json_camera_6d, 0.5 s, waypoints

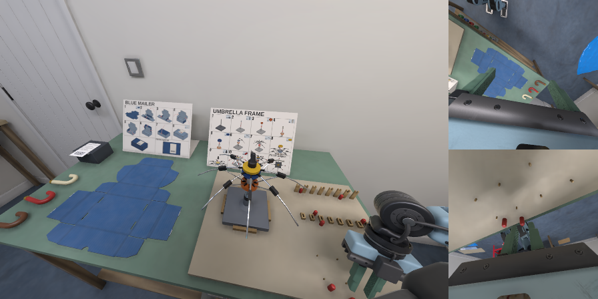R 322 325 353, -17 96 23, 91 24 -34, 22. L -513 7 102, 0 81 59, -98 13 -17, 110. Base. Head -12 36. Camera 1358, 0 -81 -59
{"right": {"position": [0.322, 0.325, 0.353], "rotation": [0.383, -0.153, 0.911, 0.908, 0.244, -0.340], "gripper": 0.022}, "left": {"position": [-0.513, 0.007, 0.102], "rotation": [0.213, 0.572, -0.792, -0.977, 0.125, -0.172], "gripper": 0.110}, "base": [0.000, 0.000, 0.000], "head": [-0.213, 0.626]}

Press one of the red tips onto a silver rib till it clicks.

{"right": {"position": [0.311, 0.357, 0.359], "rotation": [0.382, -0.151, 0.912, 0.908, 0.243, -0.340], "gripper": 0.022}, "left": {"position": [-0.513, 0.007, 0.102], "rotation": [0.213, 0.571, -0.793, -0.977, 0.125, -0.172], "gripper": 0.110}, "base": [0.000, 0.000, 0.000], "head": [-0.212, 0.625]}
